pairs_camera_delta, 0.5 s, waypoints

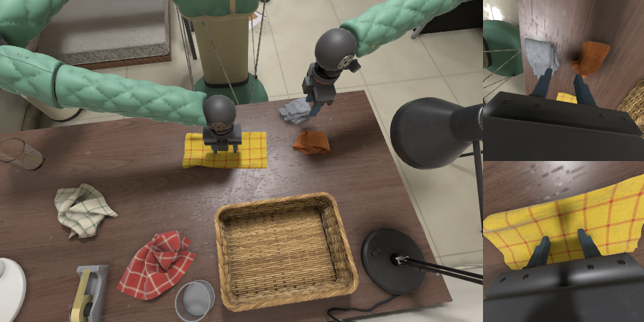R -54 -39 807, 1 40 92, 100 -2 0, 54. L 213 -168 742, 1 40 92, 9 91 -40, 43. Base. Camera 740, -1 -40 -92

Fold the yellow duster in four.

R: position x=-1 y=+1 z=+2 grip=-7 | L: position x=+0 y=+0 z=+0 | base forward=+0 left=+0 turn_left=+0.0
